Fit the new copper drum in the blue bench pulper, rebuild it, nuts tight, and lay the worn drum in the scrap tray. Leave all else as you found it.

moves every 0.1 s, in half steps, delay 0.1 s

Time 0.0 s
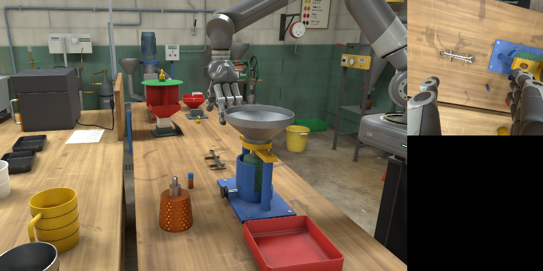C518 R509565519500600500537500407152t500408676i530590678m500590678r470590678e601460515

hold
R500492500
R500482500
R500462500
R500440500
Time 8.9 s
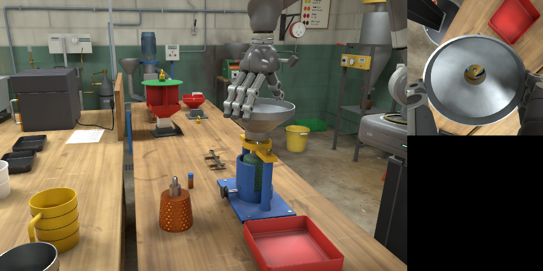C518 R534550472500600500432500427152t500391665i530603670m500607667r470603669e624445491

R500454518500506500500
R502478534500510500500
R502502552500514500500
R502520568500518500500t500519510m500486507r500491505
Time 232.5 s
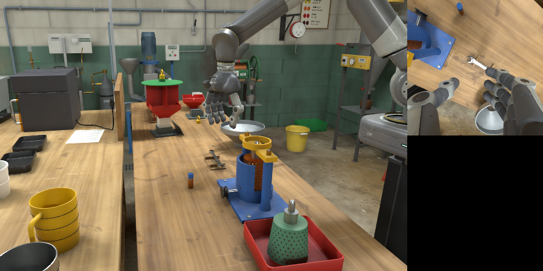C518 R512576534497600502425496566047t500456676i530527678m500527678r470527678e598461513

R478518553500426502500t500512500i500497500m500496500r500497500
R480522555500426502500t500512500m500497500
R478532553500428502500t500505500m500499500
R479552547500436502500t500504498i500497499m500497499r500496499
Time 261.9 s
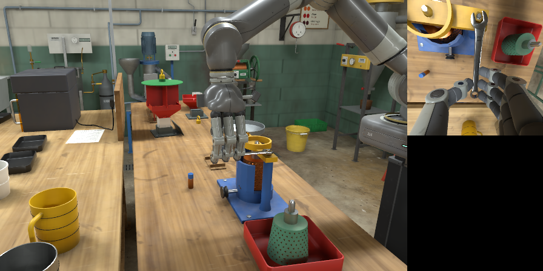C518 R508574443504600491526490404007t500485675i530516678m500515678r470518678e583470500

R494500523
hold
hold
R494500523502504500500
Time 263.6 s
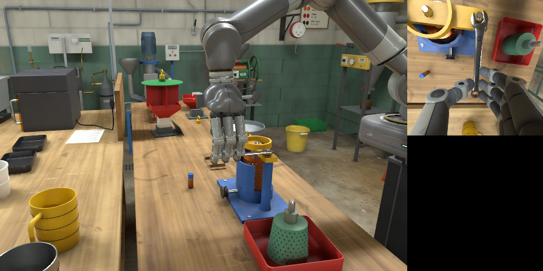C518 R508574443504600491527490404007t500486675i530517679m500516679r470519679e582470499

R497500492t500516492i500488495r500489496
R496500496
hold
hold
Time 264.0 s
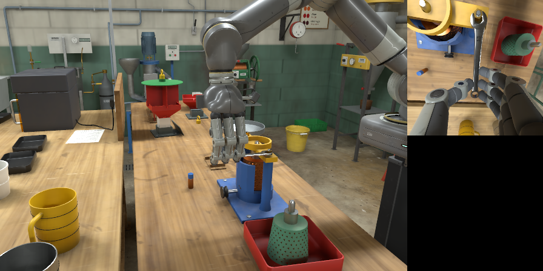C518 R507574441504600491529491405007t500485675i530516679m500515678r470518678e582470499

R494498497
R485498492
R483494490
R485488492
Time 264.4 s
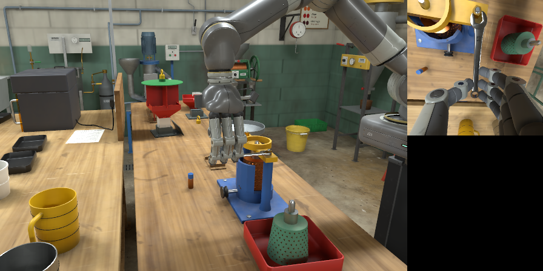C518 R505574440503600491529491405007t500485675i530516678m500515678r470518678e580472497

R490478499
R495472509500502500500
R493476527500504500500e506496517
R489488547500504498500
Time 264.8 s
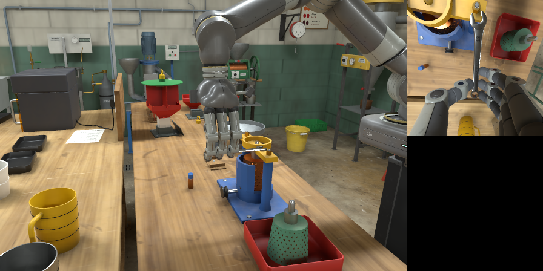C518 R503570440503600491529491405007t500485675i530516678m500515678r470518678e581471497

R483496568498506498500
R481498579498508500500
R481496585500508500500
R481496587500508498500
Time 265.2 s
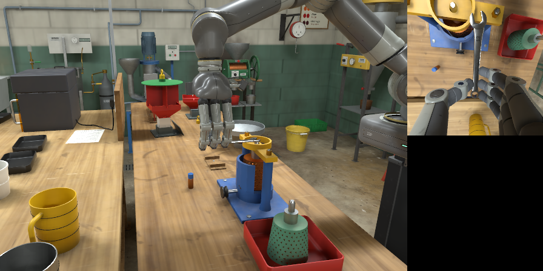C518 R500568454503599490524490404007t500485675i530516678m500515678r470518678e582471504

R479498587500508498500
R479498585498508500500
R483498580498508500500
R484504572500506500500
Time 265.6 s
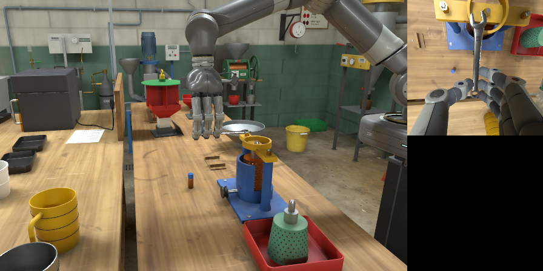C518 R495567475503599489518488402007t500485675i530516678m500515678r470518678e584472512

R486518554500504500500
R492530535500504500500t500517491i500490496m500490496
R496528519
R499522506e493512511
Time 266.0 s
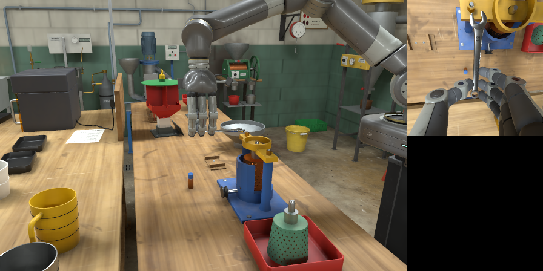C518 R493572486503599488514488402007t500485674i530516678m500515678r470518678e583475516

R500512500
hold
hold
hold
hold
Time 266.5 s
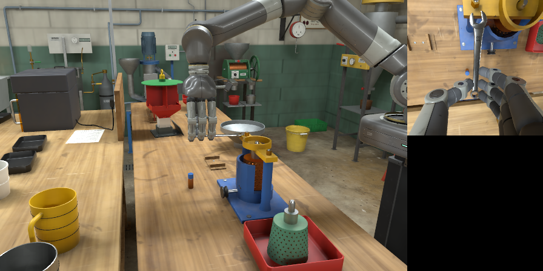C518 R493574486502599488514488402007t500485674i530516678m500515678r470518678e582476517

R507500505500504498500
R513500511500506498500
R513498511500504500500
R509498509500504500500
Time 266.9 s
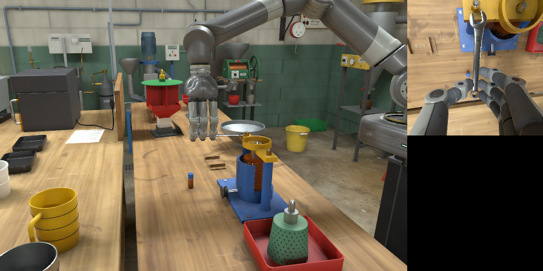C518 R494574487503599488512488401007t500485674i530516678m500515678r470518678e583475518

R502498522500516500500
R498500538500530500500
R501500548500536500500
R505500546500536500500
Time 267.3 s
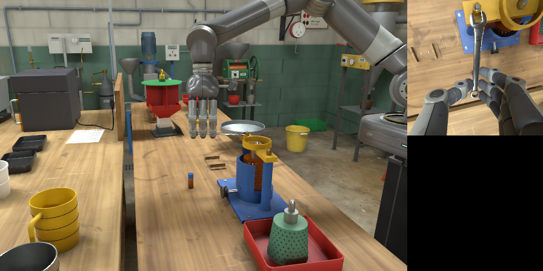C518 R495574493501599488496488401007t500485674i530516678m500515678r470518678e586473519

R507498542500536500500
R513498543500536500500
R517500542500536500500
R518498538500536500500
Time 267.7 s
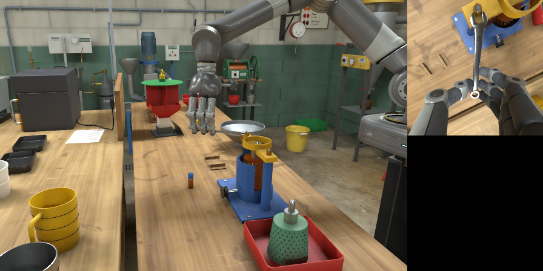C518 R497574503497599488469488406007t500485674i530516679m500515678r470518678e590470521

R520498536500536498500
R519500530500530498500
R507500507500508500500
R494500485500486500500
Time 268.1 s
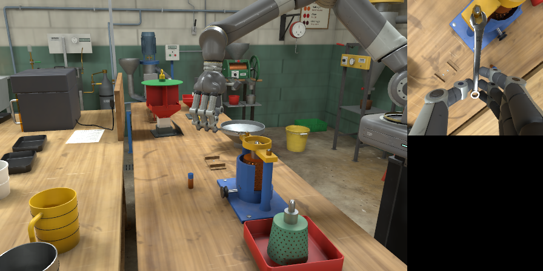C518 R500574510494599489448488415007t500485674i530516679m500515678r470518678e595467522

R492500481500484498500
R499500492
R502498500500500500500
hold
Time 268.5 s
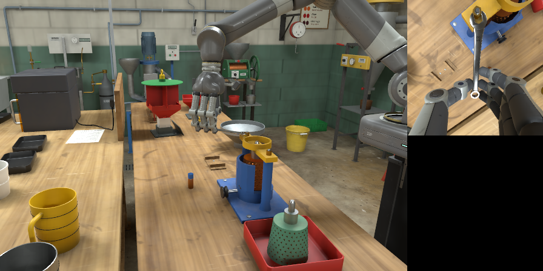C518 R500574508496599489454488412007t500485674i530516678m500515678r470518678e594468522

hold
hold
R506500497
R510500497
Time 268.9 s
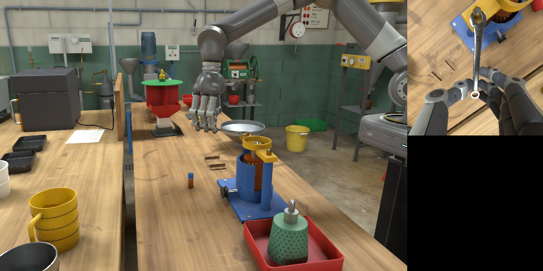C518 R500574507496599489454488412007t500485674i530516678m500515678r470518678e594467522

hold
hold
hold
R510498515500516500500
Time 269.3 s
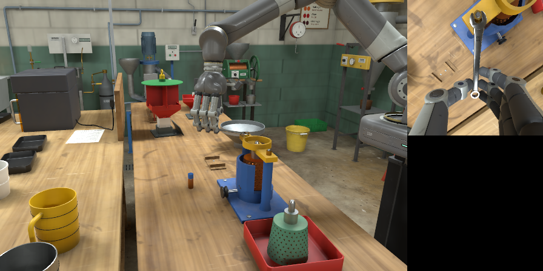C518 R501574507496599489454488412007t500485674i530516678m500515678r470518678e594467521

R519498530500532500500
R526498535500538500500e529482505
R528500533500538500500
R530500531500538500500
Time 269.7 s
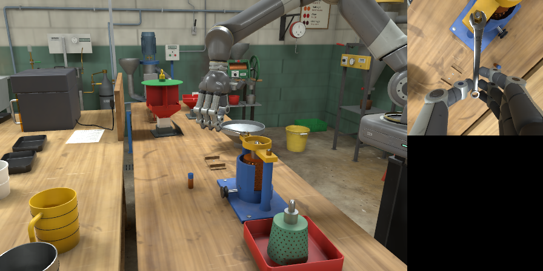C518 R505574513493599490435488425007t500485674i530516678m500515678r470518678e598464522

R531500529500538498500
R533498527500538498500
R535500524500536500500
R538498520500536500500
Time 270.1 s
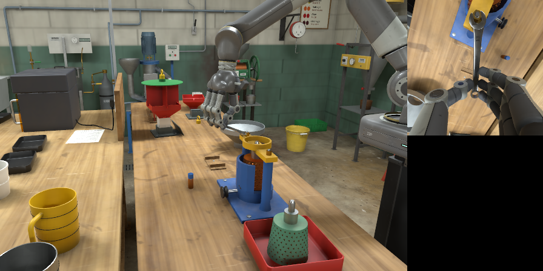C518 R512574520491599492416488447007t500485674i530516678m500515678r470519678e604460520

R540498518500538500500
R540500516500538500500
R540500514500536498500
R541498510500536498500
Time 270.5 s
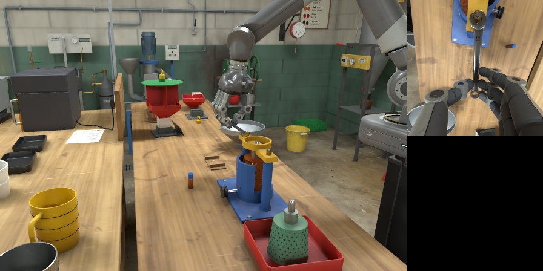C518 R521574524489599496404488476007t500485674i530516678m500515678r470518678e612453515

R543500505500536498500
R543500503500536500500
R544500501500538500500
R544498497500538498500
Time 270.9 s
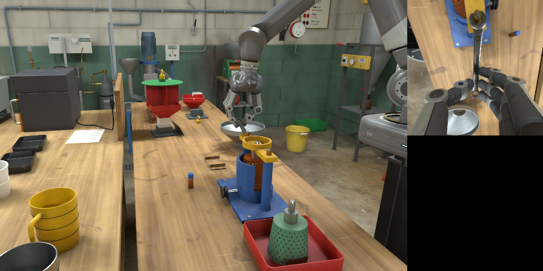C518 R530574525488599499401488504007t500485674i530516678m500515678r470519679e618449509

R544498493500536498500
R543500491500536500500
R545500487498538500500
R544500483498538498500
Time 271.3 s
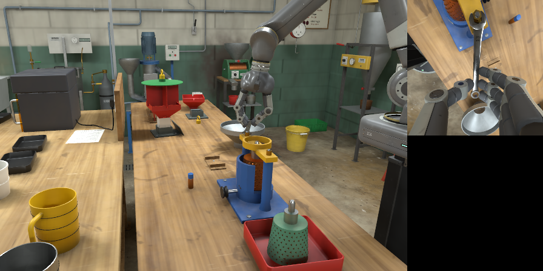C518 R539574523487599502406487532007t500486674i530516678m500516678r470519679e625446503

R542500481500536498500
R540500477500536498500
R540498475500536498500
R537500472500536498500
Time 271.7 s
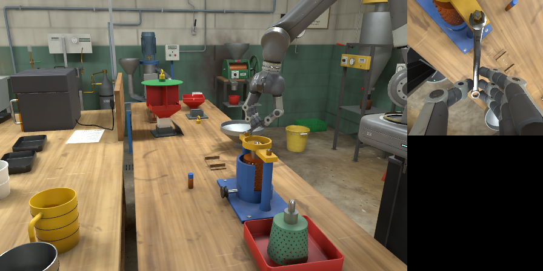C518 R547574520489599506418488556007t500486674i530516678m500516678r470519679e630444497

R535500470500534498500
R531500470498532498500
R529500469498530500500
R525500467500528498500
